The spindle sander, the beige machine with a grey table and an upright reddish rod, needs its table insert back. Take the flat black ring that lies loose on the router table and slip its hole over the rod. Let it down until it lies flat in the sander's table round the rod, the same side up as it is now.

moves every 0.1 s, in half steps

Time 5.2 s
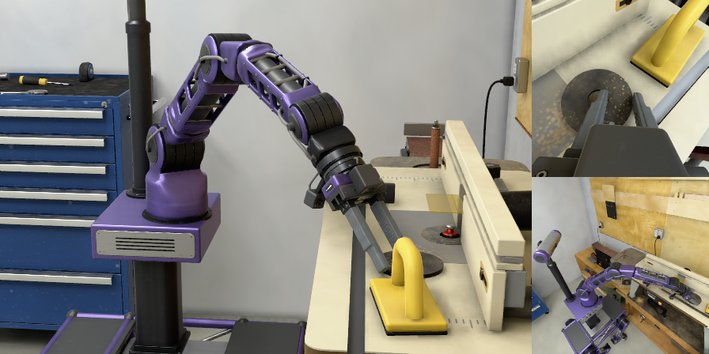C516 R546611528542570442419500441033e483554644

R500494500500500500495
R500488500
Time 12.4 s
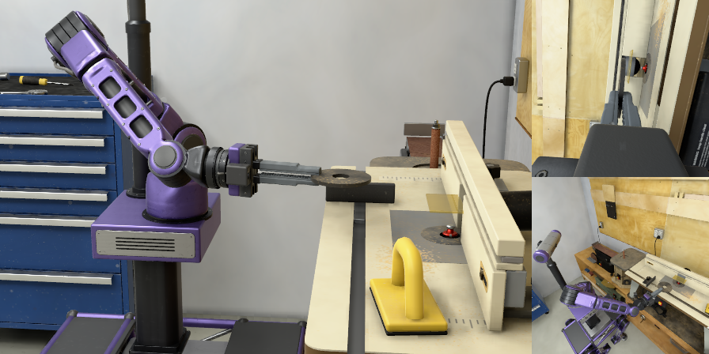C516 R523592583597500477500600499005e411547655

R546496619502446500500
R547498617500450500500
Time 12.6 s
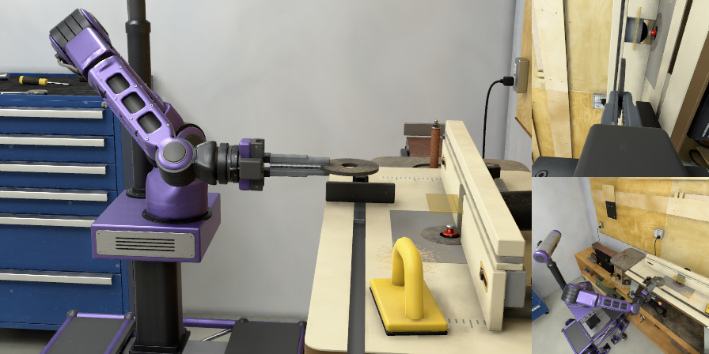C516 R528591596600500497500600500005e414546655

R549498615500454500500
R551498614500456500500e525502483
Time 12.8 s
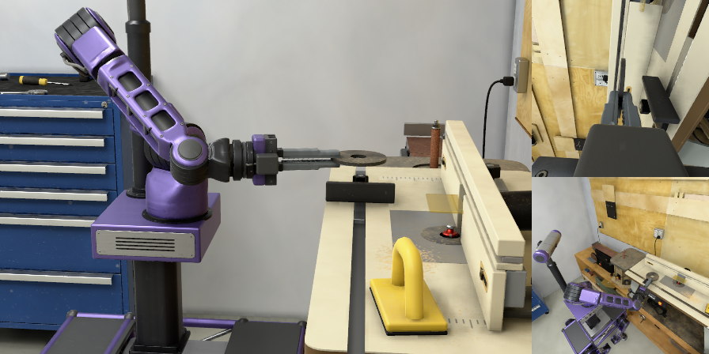C516 R533591609599500514500600500005e417545653

R550498612500460500500e527504481
R550498612500464500500
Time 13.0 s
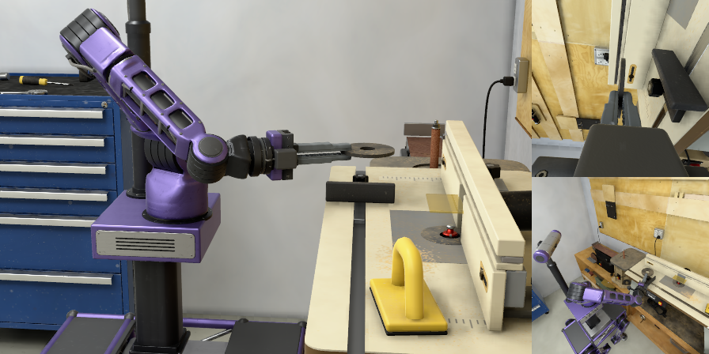C516 R539591621596500529500600500005e419546651

R555498616500468500500
R554498612500474500500
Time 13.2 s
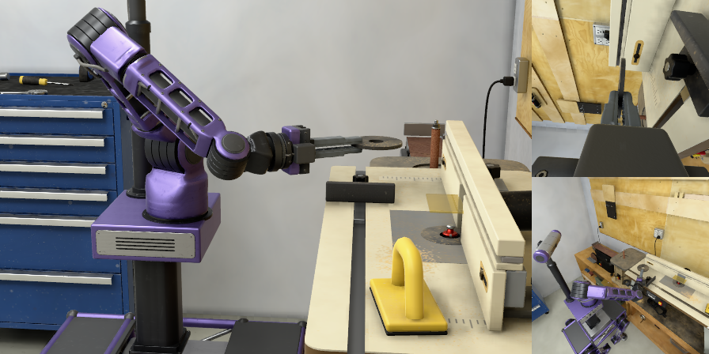C516 R545591634591500541500600499005e423545650

R552500610500478500500
R552500612500486500500
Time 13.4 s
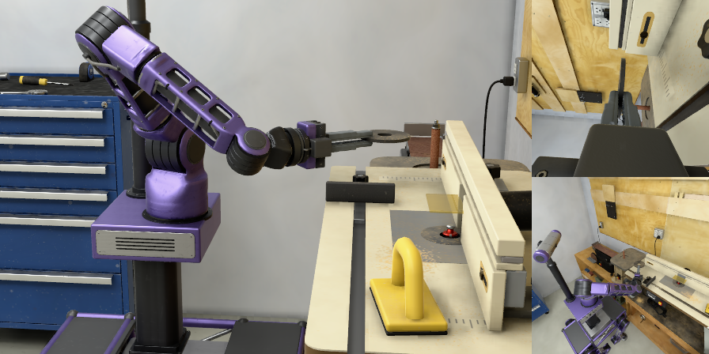C516 R551591646588500548500600500005e427544649

R552500610500492500500
R552500612
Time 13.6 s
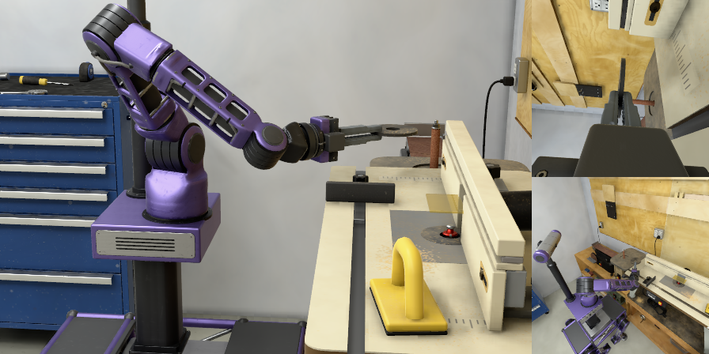C516 R557591658586500551500600500005e431543649

R554500610
R554500610500502500500
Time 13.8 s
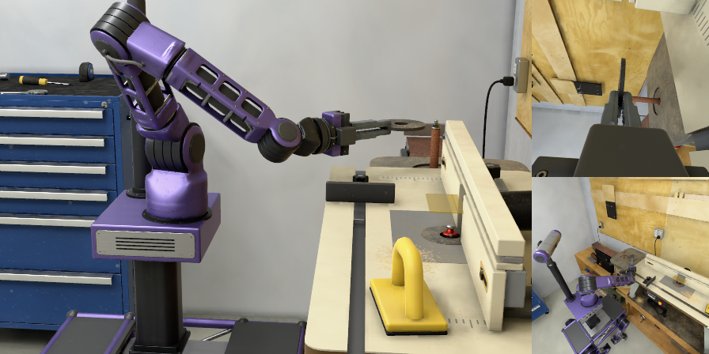C516 R563591671586500551500600500005e435543649

R556502607500504500500
R556502609500506500500
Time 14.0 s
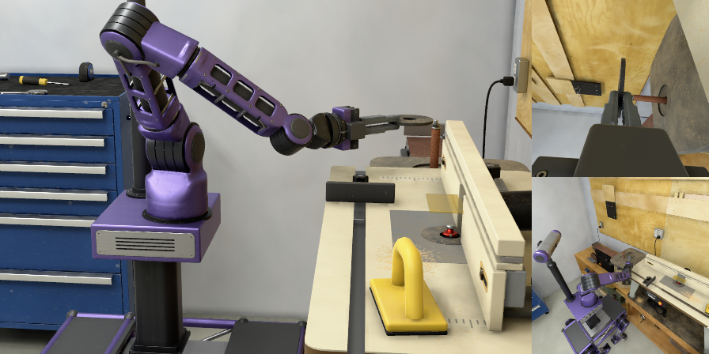C516 R569591683586500550500600500005e440543647

R558502609500508500500
R558502609500512498500
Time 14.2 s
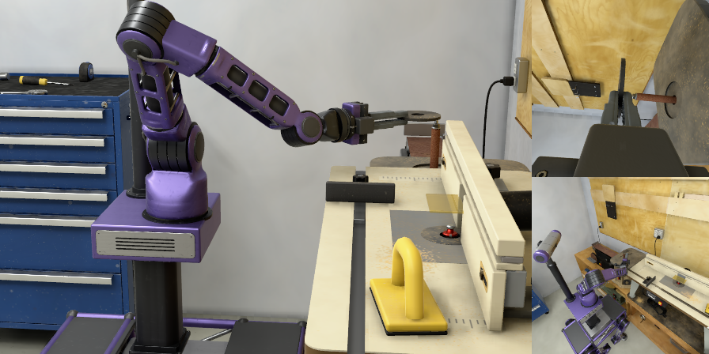C516 R575591695588500548500600500005e448541648

R558502607500516498500
R553500594500516500500
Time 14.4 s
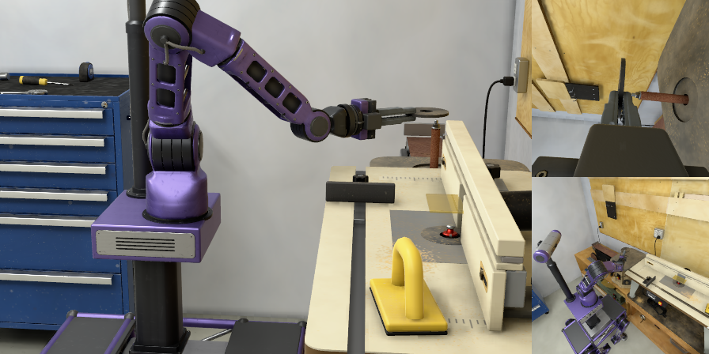C516 R581591707590500543500600500005e459536656

R546500579500516500500e576468577
R533500553500514500500e553482555
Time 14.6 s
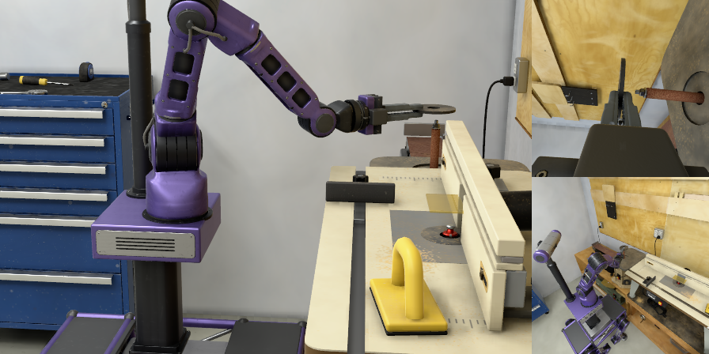C516 R587592716592500538500600499005e468532664

R521500535500512500500e536490538
R511498516e518496519
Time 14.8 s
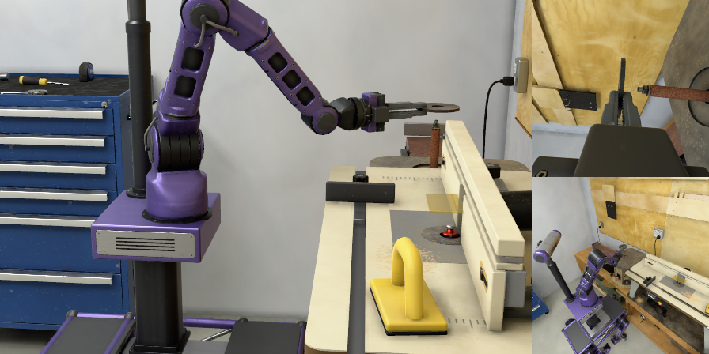C516 R589592720594501534500600499005e472531668

Re505500507
hold
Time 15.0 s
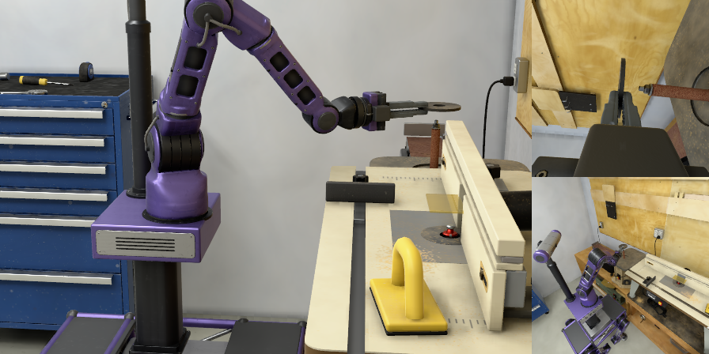C516 R589592721594501533500600499005e473531669

hold
R495510493
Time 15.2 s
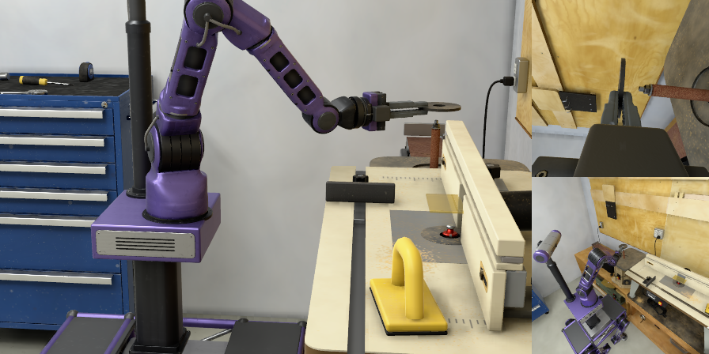C516 R589592720594501533500600499005e473531669

R489518488
R489528488
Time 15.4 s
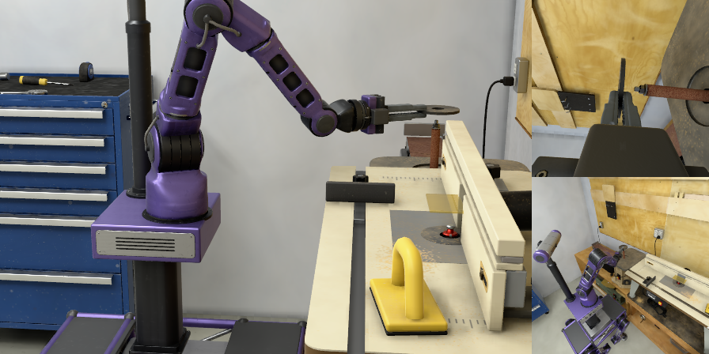C516 R588594719594501533500600499005e473531668

R495536493
R499548496499500504500
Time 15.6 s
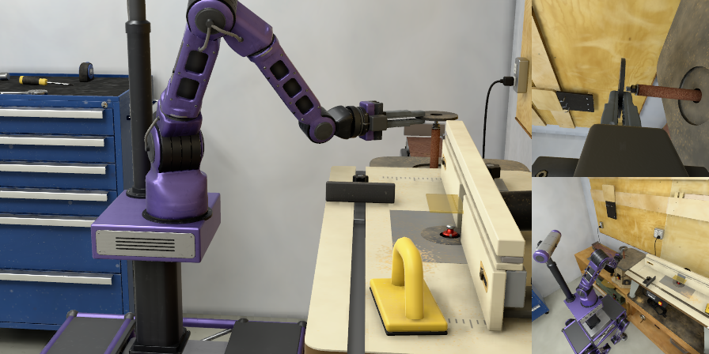C516 R588598718594501533500600499005e475533666

R500556500498500511500e527522481
R500560502495500517500e520514490
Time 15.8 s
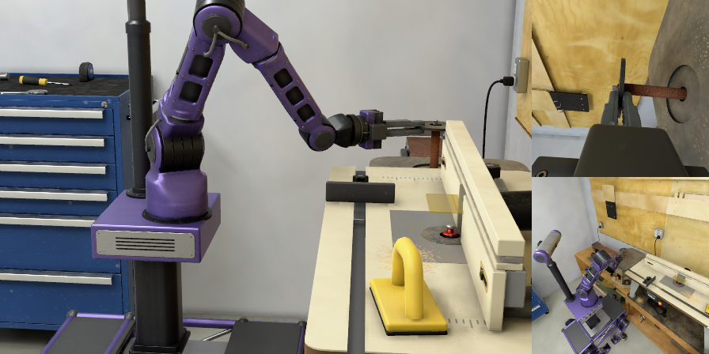C516 R588604718594504533496600499005e479536663

R500560500492500522500e513502504
R500558500491500526500
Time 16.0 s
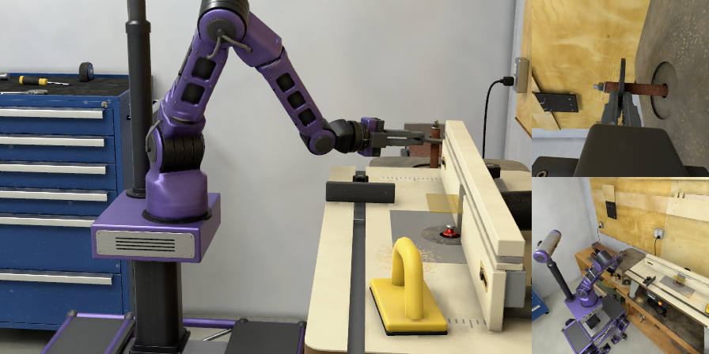C516 R588610718594513533488599496005e480536663

R502556500491500526500
R502544500492500520500e510488531
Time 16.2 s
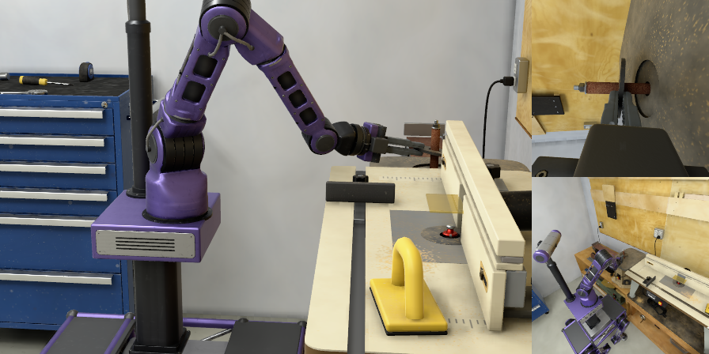C516 R588617718592523533478597493005e481535666

R502530500496500511500e511492526
R502518502499502504500e511498516
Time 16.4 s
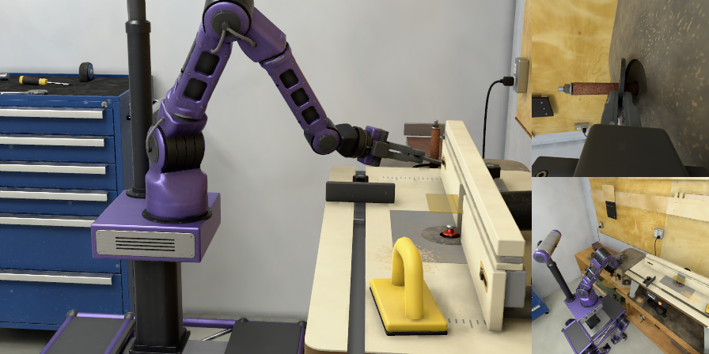C516 R588620718590528532474596491005e482534668

R502512500e510500510
R500506500e507498507
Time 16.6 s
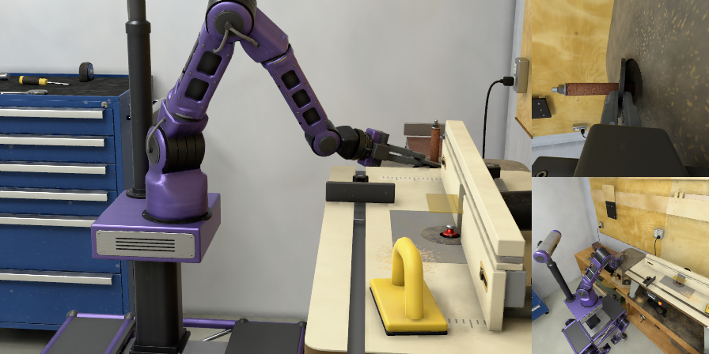C516 R588622718591528532473596491005e484535670

hold
hold
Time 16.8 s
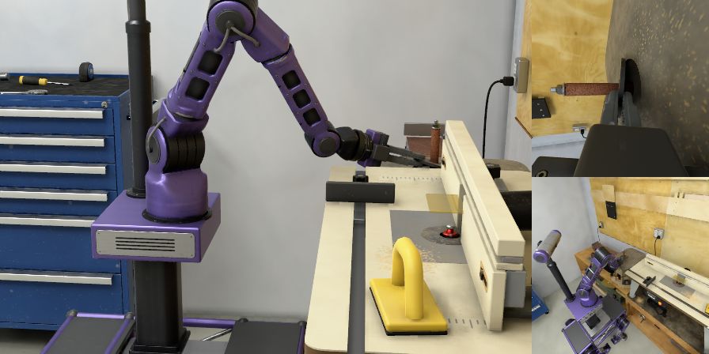C516 R588622718591528531473596491005e484534670

hold
R502500500500500500511
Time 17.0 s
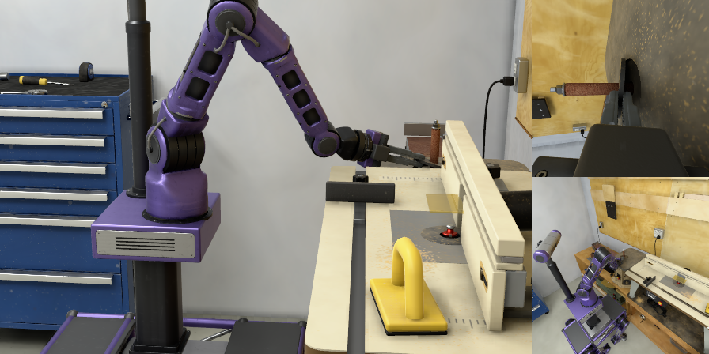C516 R588622718591528531473596491008e484534670

hold
R500500500
hold
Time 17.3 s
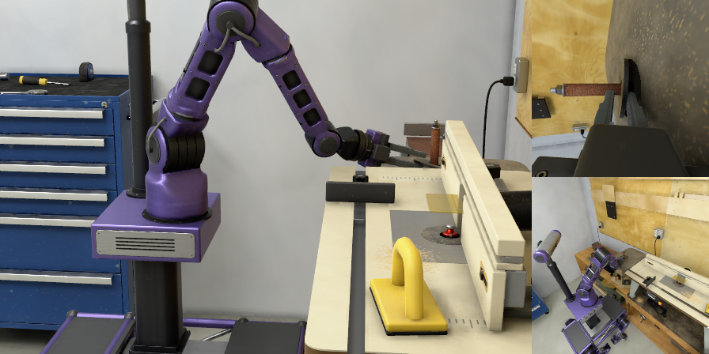C516 R588622718591528532473596491016e484534670

R500502500497500507500
R502504502494500520500e478472543
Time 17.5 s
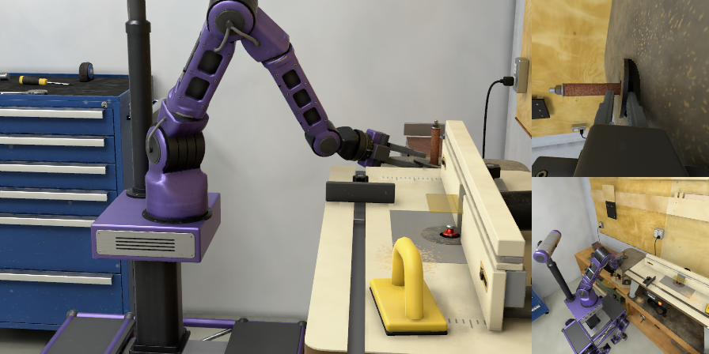C516 R588622718590530531471595490016e484534671

R502504502489500529500e470462567
R502504502486500535500e470466567
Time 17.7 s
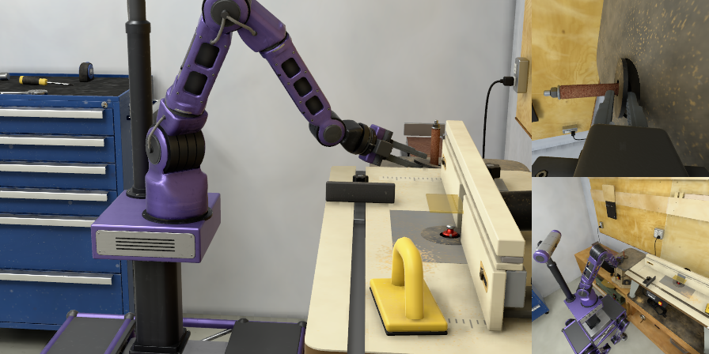C516 R589623719586541530462591486016e480530678

R504504499486500535500e477476549
R504504499488500533500
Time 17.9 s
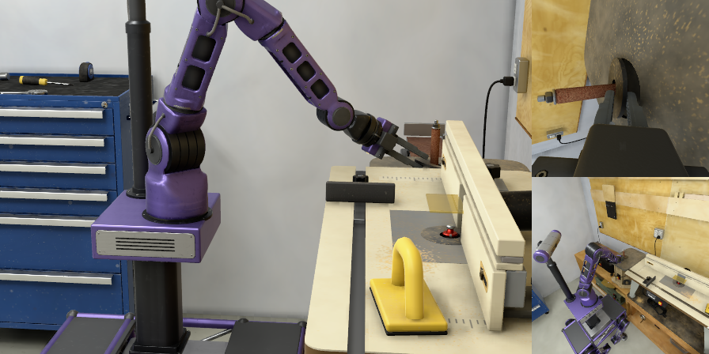C516 R589623719580553528450585482016e478527684

R500502498492500524500
R493498495496500513500
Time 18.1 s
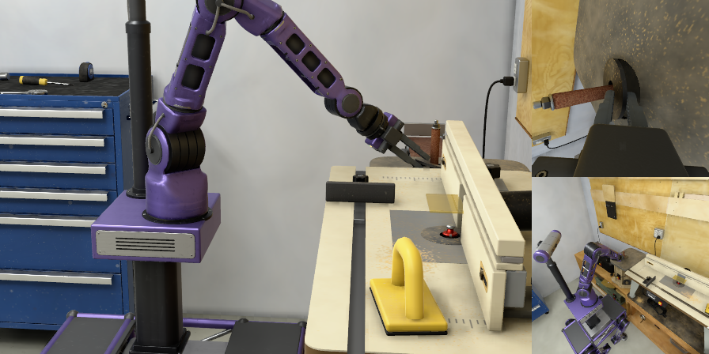C516 R589623719574562526442579479016e477527684

R487498494e488492511
R483498495e485492515
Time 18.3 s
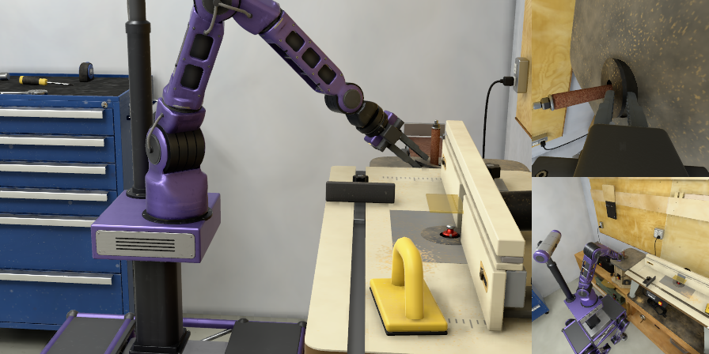C516 R588623718573563526440577479016e476526684

R483500497e485494505
R482500493e485496499
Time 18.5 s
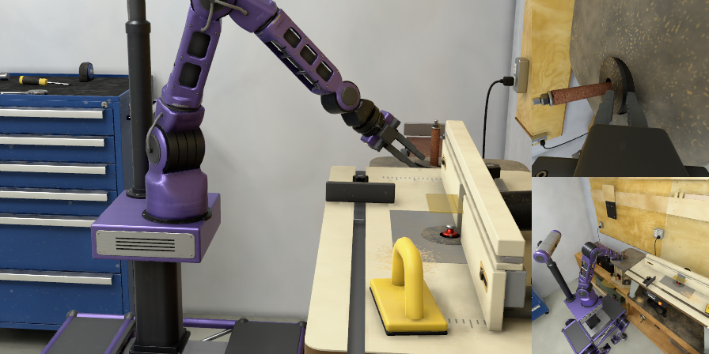C516 R586623717573563526440577479016e474525685

R483494495500500498510e482494500
R482484493501500496500e473494499
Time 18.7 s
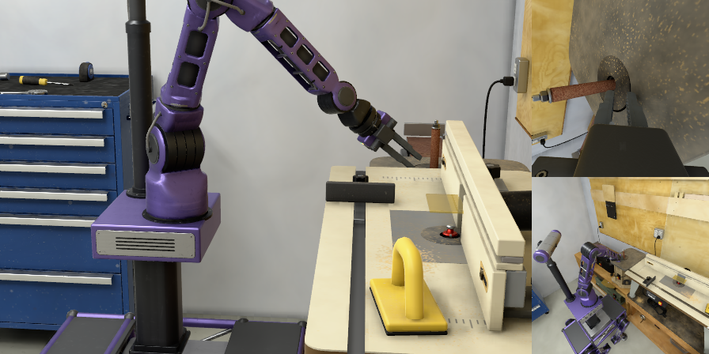C516 R584622717573563526441578479022e472525685

R480474494503500493521e465494497
R478462492504500491500e455492497
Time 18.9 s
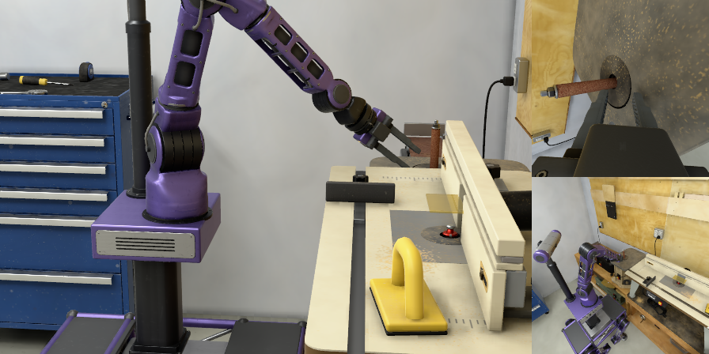C516 R582619716575561526443579480040e468524685

R478454494504500489526e449492498
R478448494504500487500e444494497
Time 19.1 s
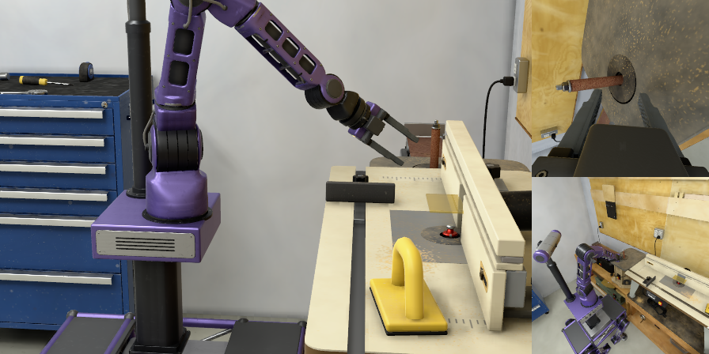C516 R580614715577557527446582481057e463523685

R478448494505500485523e444498486
R482448493505500485500
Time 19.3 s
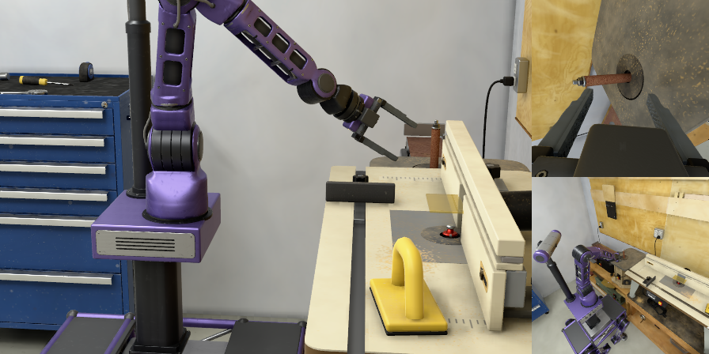C516 R577608715581552528451585483080e456523684

R485456497504500489500
R492474500503500493500
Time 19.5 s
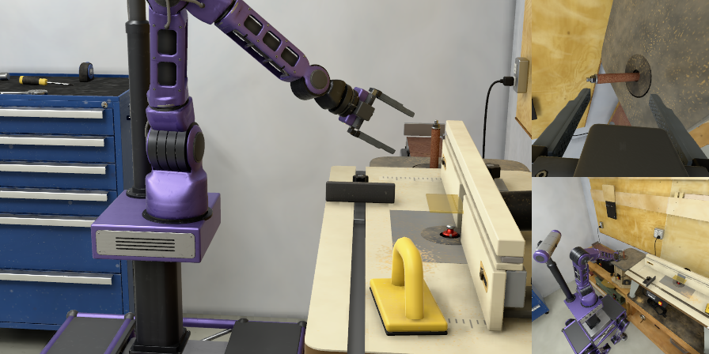C516 R575603714583548529455588484080e451523682

R498492498
hold
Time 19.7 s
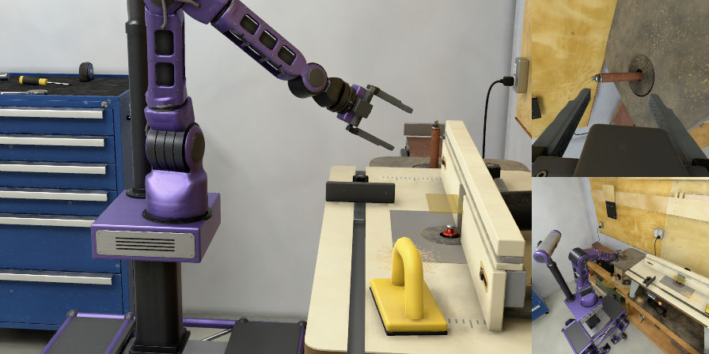C516 R575602714583547529456588484080e450523682

hold
hold
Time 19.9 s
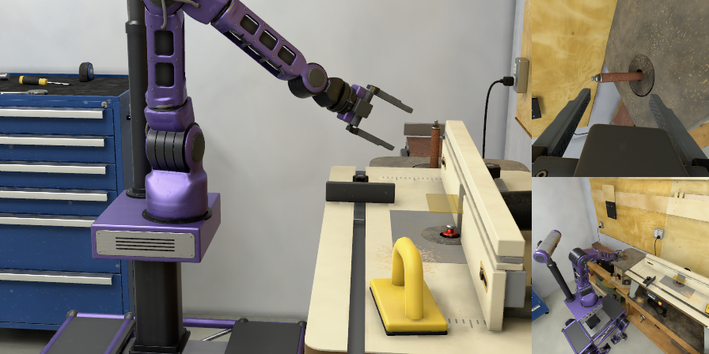C516 R575602714583547529456588484080e450523682

hold
hold
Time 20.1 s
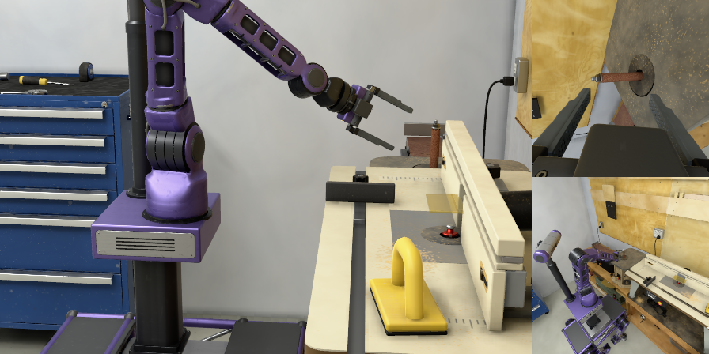C516 R575602714583547529456588484080e450523682

hold
hold
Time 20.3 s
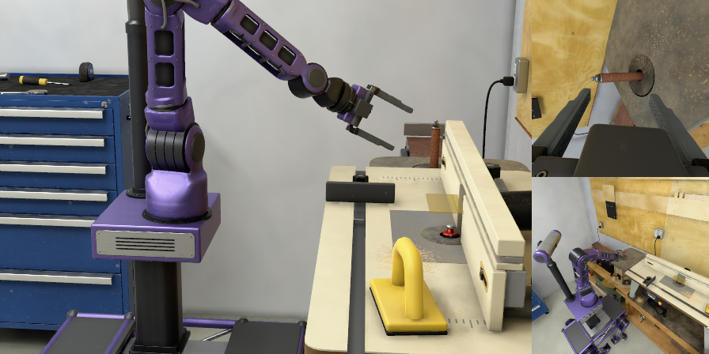C516 R575602714583547529456588484080e450523682

hold
hold
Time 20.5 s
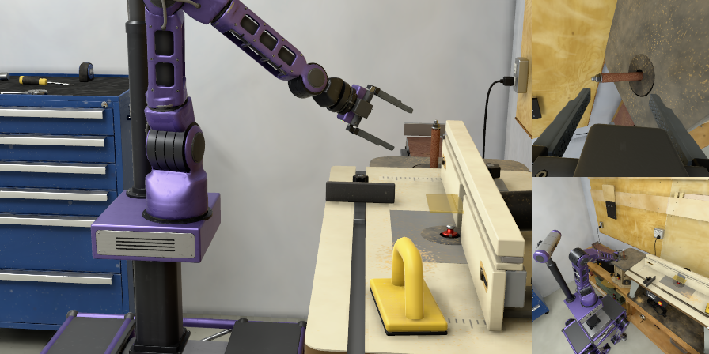C516 R575602714583547529456588484080e450523682

done
